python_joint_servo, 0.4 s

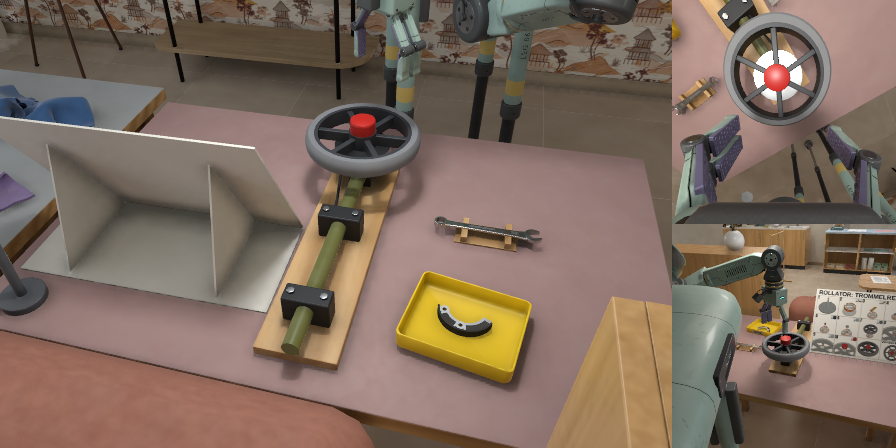R joints -19 113 60 108 57 108 133, 513 -258 1025, 0 0 -100, -80 -60 0, 101. Torso joints 565. Base. Camera 1403 -389 1459, -75 4 -66, 7 100 -3
arm.servo_j([-0.336, 1.975, 1.055, 1.882, 1.002, 1.887, 2.320])
arm.gripper.move(0.101)
torso.move(0.565)
base.move(0.000, 0.000, 0.000)

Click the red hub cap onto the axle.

finish()
